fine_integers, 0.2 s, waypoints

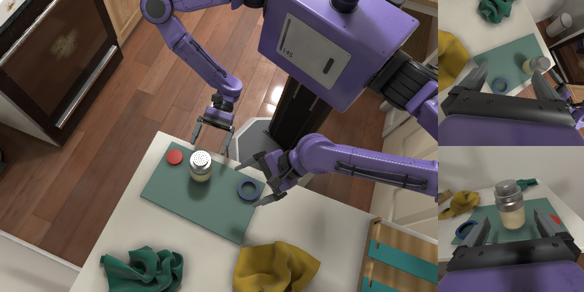R 432 -85 92, 90 40 -18, 40 -91 0, 94. L 476 110 218, 52 -37 -77, -33 -92 22, 94. Base. Camera 713 192 992, -31 -26 -92, -69 72 3
43182,-8498,9195,-21795,-4576,-18186,9399,47560,11049,21832,26703,-3584,8539,9400,0,0,0

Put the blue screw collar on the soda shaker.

43194,-8495,9211,-21808,-4576,-18176,9399,46998,10522,17843,28273,-2303,6500,9400,-4,0,3
